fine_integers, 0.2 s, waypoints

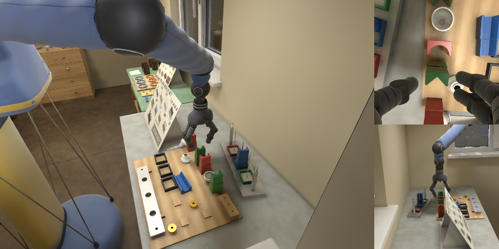R 758 -315 884, -1 -1 -100, -100 0 1, 57, tips 0 -40 176, 15 39 178, -15 39 178. Base. Camera 462 -1011 1471, 27 79 -54, 94 -34 -4
75804,-31535,88408,22160,-22153,-11,5699,0,-4041,17640,1517,3919,17847,-1517,3895,17807,0,0,0

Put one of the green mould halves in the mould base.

75814,-31585,87847,22163,-22159,-25,5713,0,-4052,17637,1517,3927,17840,-1517,3903,17800,-1,-4,-4
